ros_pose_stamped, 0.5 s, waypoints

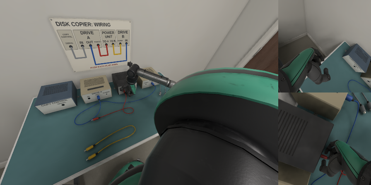R 469 -381 34, 50 47 -72, -36 -65 -67, 10, tips 17 29 106, 18 65 108, 7 44 69, -10 41 62, -21 40 56. L 521 203 181, 16 -75 -64, -74 -52 43, 15, tips 17 -25 106, 17 -68 108, 6 -43 74, -10 -40 66, -21 -39 59. Base. Head -50 40. Camera 102 -65 513, 42 -58 -70, -76 -65 8
right_pose: {position: {x: 0.4691, y: -0.3808, z: 0.0345}, orientation: {x: -0.888, y: 0.269, z: -0.185, w: 0.323}}
right_gripper: {position: 0.0105}
right_thumb: {thumb_x: 0.0169, thumb_y: 0.0291, thumb_z: 0.1063}
right_index: {index_x: 0.0184, index_y: 0.0654, index_z: 0.1079}
right_middle: {middle_x: 0.0066, middle_y: 0.0438, middle_z: 0.0689}
right_ring: {ring_x: -0.0104, ring_y: 0.0408, ring_z: 0.0617}
right_little: {little_x: -0.0215, little_y: 0.0398, little_z: 0.0558}
left_pose: {position: {x: 0.5209, y: 0.2031, z: 0.1814}, orientation: {x: 0.840, y: -0.338, z: 0.237, w: 0.352}}
left_gripper: {position: 0.0152}
left_thumb: {thumb_x: 0.0173, thumb_y: -0.0254, thumb_z: 0.1064}
left_index: {index_x: 0.0171, index_y: -0.0680, index_z: 0.1077}
left_middle: {middle_x: 0.0065, middle_y: -0.0431, middle_z: 0.0737}
left_ring: {ring_x: -0.0101, ring_y: -0.0401, ring_z: 0.0658}
left_little: {little_x: -0.0212, little_y: -0.0389, little_z: 0.0593}
base: {forward: 0.0000, left: 0.0000, turn_left: 0.000}
head: {pan: -0.866, tilt: 0.704}

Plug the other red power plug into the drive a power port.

right_pose: {position: {x: 0.4313, y: -0.3617, z: 0.0865}, orientation: {x: -0.908, y: 0.226, z: -0.169, w: 0.310}}
right_thumb: {thumb_x: 0.0170, thumb_y: 0.0291, thumb_z: 0.1062}
right_index: {index_x: 0.0177, index_y: 0.0657, index_z: 0.1079}
right_middle: {middle_x: 0.0066, middle_y: 0.0433, middle_z: 0.0736}
right_ring: {ring_x: -0.0103, ring_y: 0.0408, ring_z: 0.0654}
right_little: {little_x: -0.0215, little_y: 0.0388, little_z: 0.0598}
left_gripper: {position: 0.0155}
left_thumb: {thumb_x: 0.0173, thumb_y: -0.0245, thumb_z: 0.1060}
left_index: {index_x: 0.0170, index_y: -0.0677, index_z: 0.1076}
left_middle: {middle_x: 0.0065, middle_y: -0.0432, middle_z: 0.0738}
left_ring: {ring_x: -0.0102, ring_y: -0.0400, ring_z: 0.0658}
left_little: {little_x: -0.0210, little_y: -0.0395, little_z: 0.0595}
base: {forward: 0.0002, left: -0.0001, turn_left: 0.000}
head: {pan: -0.865, tilt: 0.704}
